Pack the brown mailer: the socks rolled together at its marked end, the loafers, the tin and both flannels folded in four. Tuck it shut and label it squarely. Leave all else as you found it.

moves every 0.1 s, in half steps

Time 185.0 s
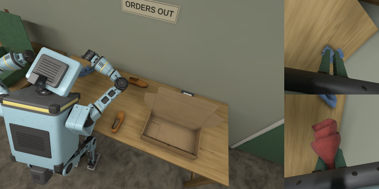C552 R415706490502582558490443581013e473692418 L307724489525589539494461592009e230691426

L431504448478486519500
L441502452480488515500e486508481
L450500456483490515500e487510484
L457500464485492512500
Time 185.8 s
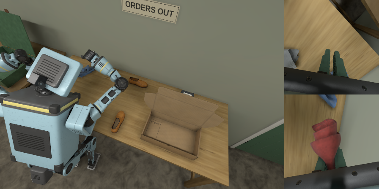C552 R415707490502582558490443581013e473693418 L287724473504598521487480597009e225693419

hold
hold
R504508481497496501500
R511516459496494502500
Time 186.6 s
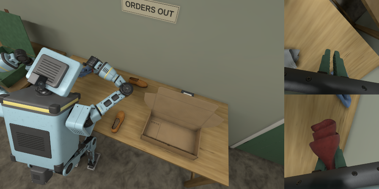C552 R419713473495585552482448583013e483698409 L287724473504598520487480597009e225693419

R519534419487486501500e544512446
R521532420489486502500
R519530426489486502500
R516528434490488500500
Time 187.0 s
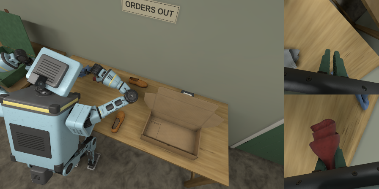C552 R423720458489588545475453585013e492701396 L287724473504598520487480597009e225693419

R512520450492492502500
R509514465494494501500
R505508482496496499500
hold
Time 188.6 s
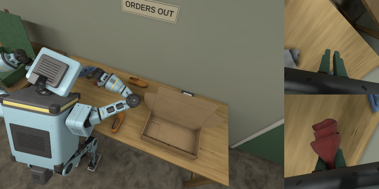C552 R426724447486591540470458586013e496703390 L287724473504598520487480597009e225693419

B499497494
B496491482
B493484466
B491477452
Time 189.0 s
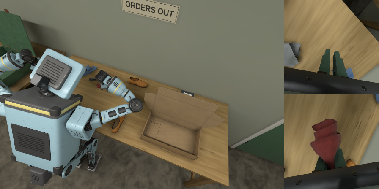C552 R437724439489591541476458588013e501703380 L301724474506598520494480598009e232693424

B488473442
B487470436
B487469435
B487471438
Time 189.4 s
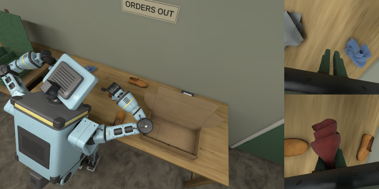C552 R462724416496591542492458590013e516703344 L334724474509598519510480598009e261693437

B488475445
L497500501 B491480456
B495486471
L498502503500500500500 B498494486
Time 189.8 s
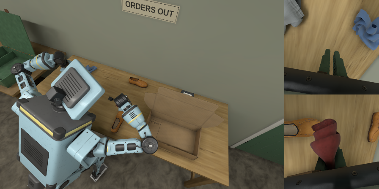C552 R480724394502591542504458590013e523703315 L362724469511598517524480595009e283693444

B502496493
B508492488
B514484476
B519476465
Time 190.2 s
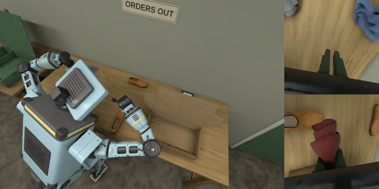C552 R489724389505591542509458590013e527702310 L375724471513598517529480594009e293693448

B522471457
B524468452
B525467451
B525468453
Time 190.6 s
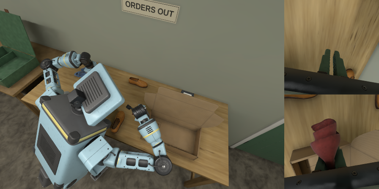C552 R512724375510591541521458588013e540703289 L409724471514598515541480589009e328693460

B523470456
B519475463
B514482472
B508489483
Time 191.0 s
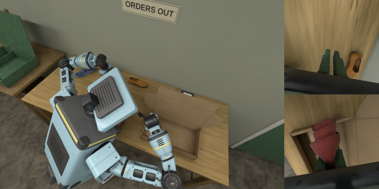C552 R531724360514591540531458585013e549703271 L440724467515598513551481584009e358693465

L496500502
hold
hold
hold
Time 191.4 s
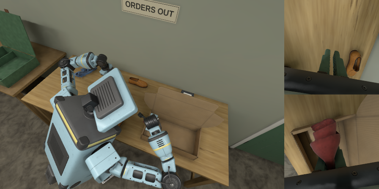C552 R532724359515591539531458585013e549703270 L442724467516598513552480583009e360693465

hold
hold
hold
R502502501500500500500 L502500501500500500540
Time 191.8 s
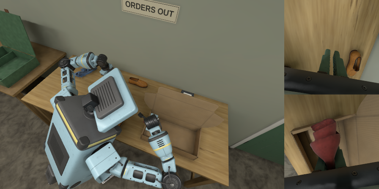C552 R532724359515591539531458585013e549703270 L442724467516598513552480583011e360693465

R505508506503500499500 L515502506499498502540
R511516512506500499500 L531506511498496503540
R518524520507500497500 L546510517496494502540
R524530526509502497500 L557510522496492502540
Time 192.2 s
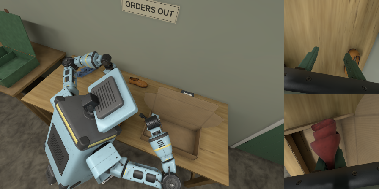C552 R535728362516589543530454583013e549705269 L450726470514598511549483585069e367692467

R524534529512502496500 L564512524497492505538
R525534527512500496500 L564512524497492505500
R524532526511500495500 L562510523495492504500e564486505
R522532527511502495500 L562510523496492502500
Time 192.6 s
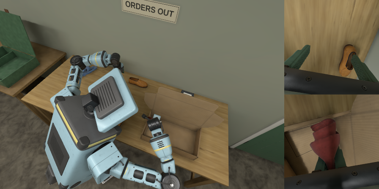C552 R540735367519585549529447580013e549710268 L462728474510599509545488588100e382689469

R522532527512502496500 L564510524498492503500
R524532526511500498500 L564512524497492505500
R524534526509500497500 L564510524495492504500
R521534526511500495500 L562510523496492502500
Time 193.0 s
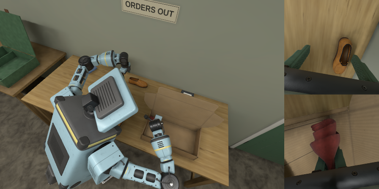C552 R545742373521580556528441575013e548715268 L477730480506600506540492591100e398689469

R519536525512502496500 L562512523498492503500
R517538521511502498500 L562510523498492503500
R514540519509500497500 L564510524496492502500
R510542517507500497500 L562512523495494504500e582496469
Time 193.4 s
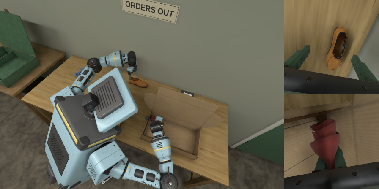C552 R549752379523575562526434570013e547720268 L492733486503600502534497594100e415690465

R507540514507500497500 L557510522497494505500e582496461
R505534513507500497500 L553506519498494503500
R503526509 L539506514499494502500
R503520507503500499500 L527506511500496500500
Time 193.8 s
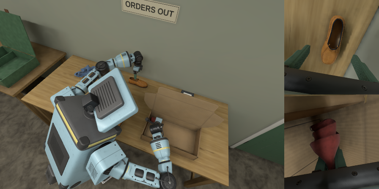C552 R550759381524573564525431568013e546724269 L502734489500600500529500596100e433690457

L513502506500498500500
R499502502
hold
R500500500
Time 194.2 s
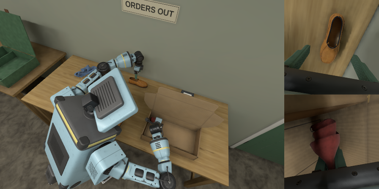C552 R550760381524572565525431568013e546725269 L503734490500600500529500596100e436690454

hold
L502500501
hold
hold
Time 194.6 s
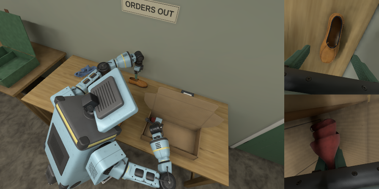C552 R550760381524572565525431568013e546725269 L504734490500600500529500596100e436690454

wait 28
R499504497
R497508493
R495508489
R495508487
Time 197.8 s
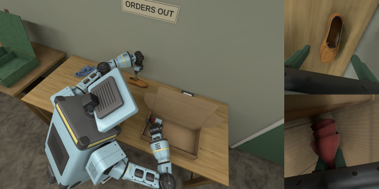C552 R550761380524572565525431568013e546725268 L504734490500600500529500596100e436690454

R494506484
R494504484
R496500488
R497500493
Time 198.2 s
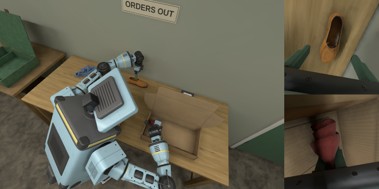C552 R548762377524572565525431568013e545725264 L504734490500600500529500596100e436690454

R498500496
hold
hold
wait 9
R501498503502502501514
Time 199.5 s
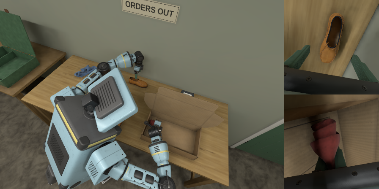C552 R548762376524572565525431568013e545725264 L504734490500600500529500596100e436690454

R502496504
R502494504
R502494504
hold
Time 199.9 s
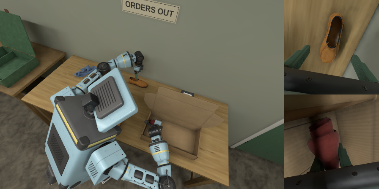C552 R549761377525572565526431567027e545725265 L504734490500600500529500596100e436690454

hold
hold
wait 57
R502496504500500500523
R502492508
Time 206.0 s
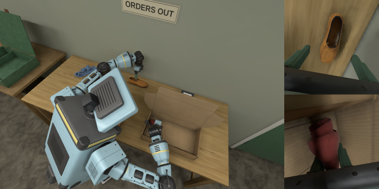C552 R549761377525572565526431567027e545725265 L504734490500600500529500596100e436690454

R503490509
R503492509
hold
R502498501
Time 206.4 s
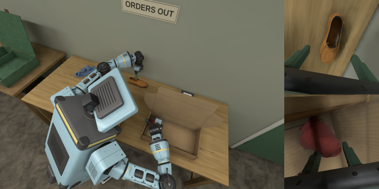C552 R549759379524572565526431567050e546725267 L504734490500600500529500596100e436690454

Re503492499
hold
hold
hold
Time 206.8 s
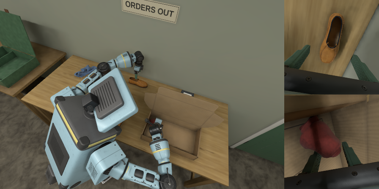C552 R549759379525572565526431567050e546724267 L504734490500600500529500596100e436690454

hold
hold
R506500499
R511500495
R517500492
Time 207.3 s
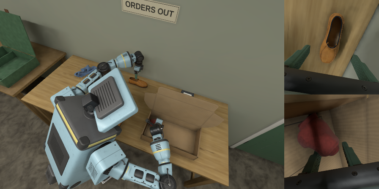C552 R551759379525572565526431567050e546723266 L504734490500600500529500596100e436690454

R523500491
R523500491
R523498491
R523498491
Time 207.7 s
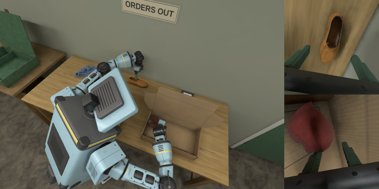C552 R556759377525572565526431567050e545722264 L504734490500600500529500596100e436690454

R519500494
R513500495
R511500495
hold
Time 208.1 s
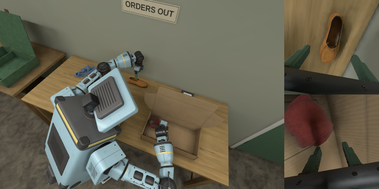C552 R559759375525572565526431567050e545722262 L504734490500600500529500596100e436690454

hold
hold
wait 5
R500484493497500501520
R498468484491500503500
